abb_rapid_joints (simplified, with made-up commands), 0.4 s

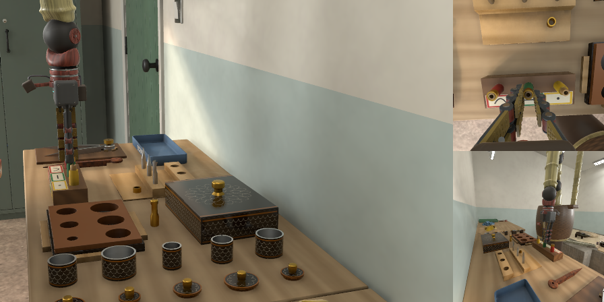R joints -45 22 44 105 -3 9 43, 325 293 96, 0 -1 -100, 8 -100 1, 17. Torso joints 409. Camera 345 -1112 449, 25 94 -25, 97 -25 1
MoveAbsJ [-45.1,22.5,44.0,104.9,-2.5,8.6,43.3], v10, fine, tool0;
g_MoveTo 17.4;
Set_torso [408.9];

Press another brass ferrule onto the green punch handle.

MoveAbsJ [-45.0,22.2,43.9,105.2,-1.4,8.4,42.0], v10, fine, tool0;
g_MoveTo 0.1;
